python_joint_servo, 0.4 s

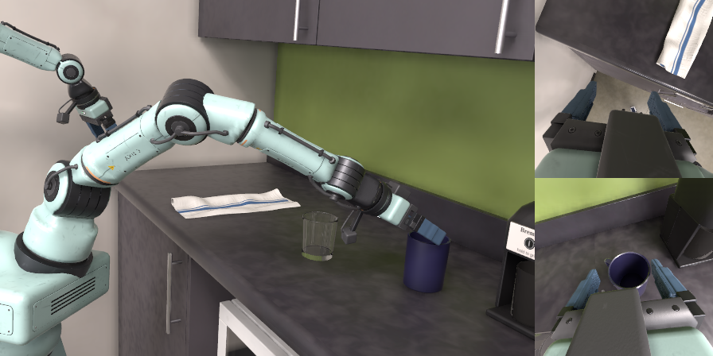R joints 123 34 59 78 37 14 -78, 130 -842 1025, 56 -66 -50, -77 -64 0, 94. L joints -17 10 19 114 -36 38 22, 383 -13 1074, 42 -27 -87, -54 -84 0, 94. Torso joints 335. Camera -988 -802 1373, 94 24 -24, 26 -96 6
right.servo_j([2.149, 0.592, 1.025, 1.356, 0.652, 0.250, -1.356])
right.gripper.move(0.094)
left.servo_j([-0.291, 0.177, 0.334, 1.988, -0.623, 0.666, 0.376])
left.gripper.move(0.094)
torso.move(0.335)

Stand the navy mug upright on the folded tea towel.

right.servo_j([1.781, 0.596, 0.551, 1.075, 0.447, 0.502, -1.004])
left.servo_j([-0.292, 0.178, 0.334, 1.988, -0.624, 0.666, 0.377])
